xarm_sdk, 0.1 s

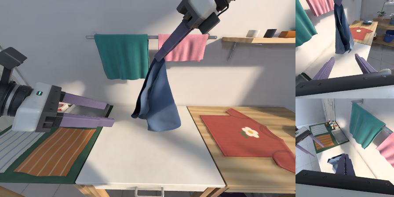R 508 -40 1253, 39 56 -73, 82 -58 0, 3. L 398 136 1102, 44 -68 -58, -84 -54 0, 85. Base. Head 0 33. Camera 159 0 1314, 84 0 -55, 0 -100 0
right.set_servo_cartesian([507.6, -40.4, 1253.5, -179.7, -42.9, 54.6])
right.set_gripper_position(21)
left.set_servo_cartesian([398.5, 136.5, 1101.7, -179.9, -54.4, -57.1])
left.set_gripper_position(564)
base.move(0.0, 0.0, 0.0)
head.move(0.0, 33.1)

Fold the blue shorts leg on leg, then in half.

right.set_servo_cartesian([508.3, -39.8, 1253.7, -179.8, -43.0, 54.5])
right.set_gripper_position(14)
left.set_servo_cartesian([397.4, 135.4, 1101.7, -179.9, -54.4, -56.6])
head.move(0.0, 33.2)
